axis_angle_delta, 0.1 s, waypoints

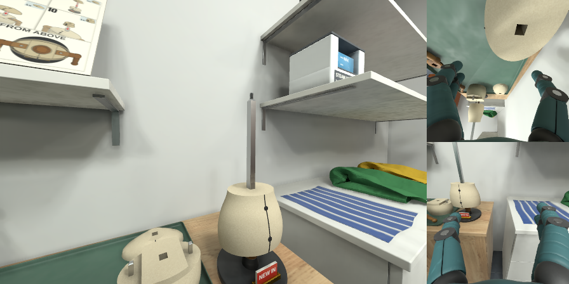R 268 -430 984, 96 26 -4, 26 -96 8, 126, tips 0 -75 146, 12 74 147, -12 74 147. L 517 393 908, 12 -47 -88, 97 24 0, 121, tips 0 70 145, 12 -68 147, -12 -68 147. Base. Head -12 2. Camera 197 -19 1115, 98 -21 -3, -21 -98 0

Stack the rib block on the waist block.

right position: 0.0 0.0 0.1; rotation: 0.90 -0.01 -0.44 0.7; thumb: 0.0 0.1 0.0; index: 0.0 0.0 0.0; middle: 0.0 0.0 0.0
left position: 0.6 2.7 -0.4; rotation: 0.61 -0.55 0.57 1.0; gripper: 12.0; thumb: 0.0 0.0 0.0; middle: 0.0 0.0 0.0
base: 0.0 0.0 0.0
head: -0.3 0.3
